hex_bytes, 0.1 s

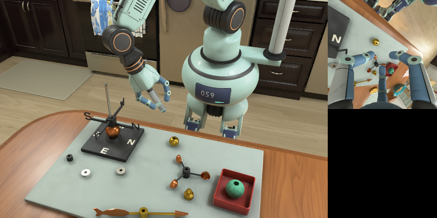R -14 531 759, 45 89 6, 87 -42 -28, 38, tips 0 -29 146, 23 13 146, -23 13 145. Base. Camera 720, 0 59 81, 100 1 0

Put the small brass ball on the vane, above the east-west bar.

7E682291B81083B802AE5800800800800800800800800800800800800
